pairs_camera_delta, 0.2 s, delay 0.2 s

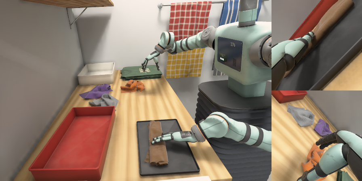R 97 -133 982, 5 90 43, -100 7 -3, 78, tips 13 -6 105, 18 85 106, 3 84 105. L 147 240 637, -29 86 42, 96 27 9, 25, tips 46 -87 62, 23 -121 81, 4 -129 84. Base. Camera 1258, -5 -90 -43

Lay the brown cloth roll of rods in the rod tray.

R: position x=+0 y=+0 z=+0 thumb thumb_x=+0 thumb_y=+0 thumb_z=+0 index index_x=+0 index_y=+0 index_z=-1 middle middle_x=+0 middle_y=+0 middle_z=+0 | L: position x=-10 y=+2 z=+1 rotation rx=+0.3 ry=-0.1 rz=+0.1 grip=-1 thumb thumb_x=+0 thumb_y=+0 thumb_z=+0 index index_x=+0 index_y=+0 index_z=+0 middle middle_x=-1 middle_y=+2 middle_z=+3 | base forward=+0 left=+0 turn_left=+0.0
